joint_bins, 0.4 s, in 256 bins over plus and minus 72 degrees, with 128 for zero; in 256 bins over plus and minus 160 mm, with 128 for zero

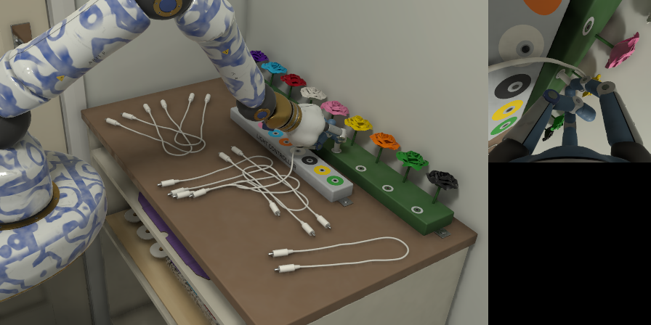R joints 30 47 25 107 1 -24 -22, 705 -79 910, 82 0 -57, 57 0 82, 15, tips 0 28 101, 7 6 142, -7 5 143. Torso joints 540. Base. Camera -67 -922 1585, 45 70 -55, 85 -52 4

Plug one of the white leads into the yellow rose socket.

128 127 128 129 128 128 128 51 128 128 128 151 140 139 105 140 138 128 128 128 128
